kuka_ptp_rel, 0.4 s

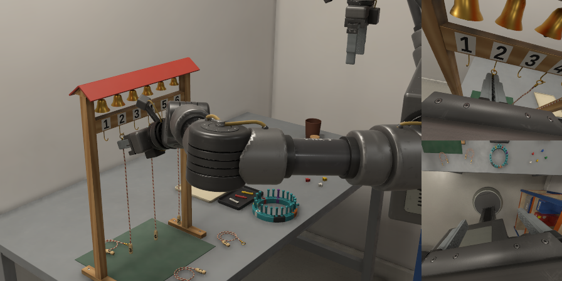R joints 153 26 -87 123 -77 64 -162, 283 -143 538, 0 0 -100, 0 -100 0, 110. L joints 97 40 -99 99 -29 -38 -64, 746 197 346, 89 -23 -39, -25 -97 0, 3. Torso joints 734. Base. Camera 49 1229 835, 39 -85 -36, -91 -42 0

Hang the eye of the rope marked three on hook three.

L: PTP_REL {A1 0.87, A2 0.63, A3 0.52, A4 1.24, A5 -1.67, A6 -0.09, A7 1.14}
L: GRIP(0.0)
